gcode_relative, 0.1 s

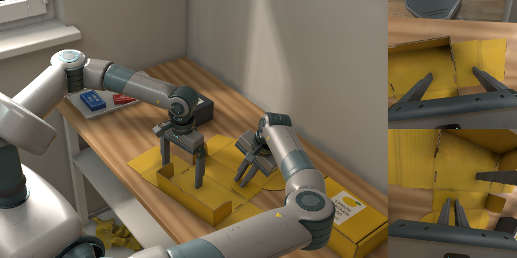R 710 -56 26, 1 34 -94, 1 94 34, 13. L 619 100 15, 1 0 -100, 1 100 0, 128. Base. Camera -234 -704 1034, 60 54 -59, 68 -73 3

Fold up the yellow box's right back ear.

T1 G91 G1 X0.0 Y0.0 Z0.0 A0.0 B0.0 C0.0 S13.8
T2 G91 G1 X0.0 Y0.0 Z0.0 A0.0 B0.0 C0.0 S128.0
